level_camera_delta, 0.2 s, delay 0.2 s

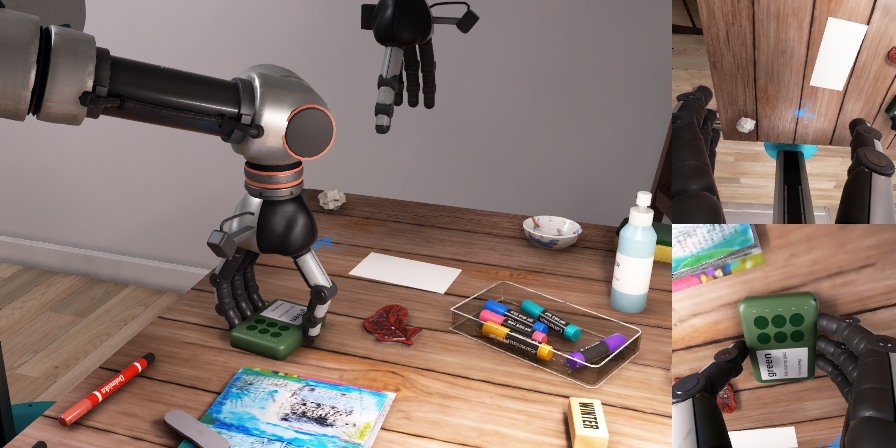R -62 422 784, 0 100 0, -88 -1 48, 64, tips 0 -43 145, 23 38 146, 0 38 147, -23 38 146. L 86 255 1058, 0 100 0, -34 0 -94, 126, tips 0 76 145, 23 -74 147, 0 -74 147, -23 -74 147. Camera 1193, 0 37 93, 100 -1 0

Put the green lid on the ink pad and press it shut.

R500501500500500500486t500503500i500498500m500498500r500498500 L502501499500500500500
